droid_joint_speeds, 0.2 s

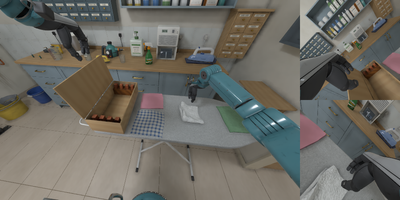R joints 73 20 -52 55 45 -78 25, 652 -214 953, -23 0 -97, 97 -1 -23, 34, tips 15 22 124, 21 71 126, 4 71 125. L joints 106 61 -60 113 72 -92 46, 500 295 1268, 21 -1 -98, -98 0 -21, 30, tips 15 -24 124, 21 -69 126, 4 -69 126. Torso joints 333. Base. Head 6 43. Camera 141 8 1395, 73 7 -68, 10 -99 0

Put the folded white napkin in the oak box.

[-0.05, 0.17, 0.02, 0.47, -0.11, -0.05, 0.21, 0.65, 0.000, 0.000, 0.000, 0.000, 0.000, 0.000, 0.000, 0.000, 0.000, 0.00, 0.00, 0.00, 0.00, 0.00, 0.00, 0.00, 0.68, 0.000, 0.000, 0.000, 0.000, 0.000, 0.000, 0.000, 0.000, 0.000, -0.001, 0.000, 0.000, 0.00, 0.00, 0.00]
